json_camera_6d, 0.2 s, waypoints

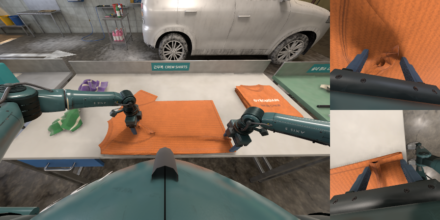R 327 164 586, -1 66 75, 0 75 -66, 74. L -164 91 653, 0 67 74, 0 -74 67, 79. Base. Head 0 48. Camera 1391, 0 -67 -74
{"right": {"position": [0.327, 0.164, 0.586], "rotation": [1.000, 0.002, 0.007, 0.003, 0.748, -0.664], "gripper": 0.074}, "left": {"position": [-0.164, 0.091, 0.653], "rotation": [-1.000, 0.004, -0.002, -0.004, -0.744, 0.668], "gripper": 0.079}, "base": [0.000, 0.000, 0.000], "head": [0.000, 0.837]}

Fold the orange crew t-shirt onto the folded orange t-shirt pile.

{"right": {"position": [0.328, 0.162, 0.588], "rotation": [1.000, 0.002, 0.008, 0.003, 0.747, -0.665], "gripper": 0.074}, "left": {"position": [-0.163, 0.089, 0.654], "rotation": [-1.000, 0.003, -0.002, -0.004, -0.743, 0.669], "gripper": 0.079}, "base": [0.000, 0.000, 0.000], "head": [-0.003, 0.836]}
